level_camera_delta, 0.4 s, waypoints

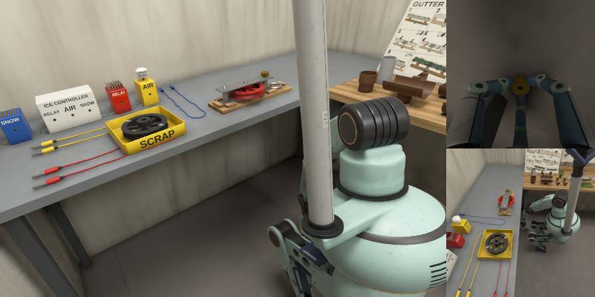R 371 1162 934, 11 99 -2, -83 10 55, 25, tips 0 -20 145, 18 10 146, -18 10 145. Base. Camera 1180, -4 53 85, 100 8 0

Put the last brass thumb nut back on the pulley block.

R495480500500500500485t500520489i474486483m525485484 B500500500
